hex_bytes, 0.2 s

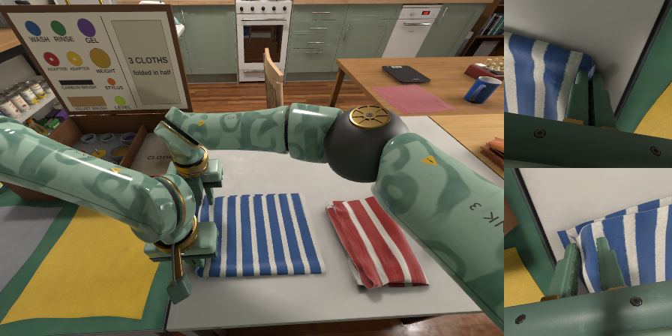R -120 428 303, 3 100 0, 100 -3 5, 20. L -113 438 156, 5 100 2, -100 5 -5, 3. Base. Head 0 46. Camera 1216, 0 72 70, 100 0 0

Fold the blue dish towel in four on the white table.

7FF8017FB800800800B97800800800800800800FFF800800800800800
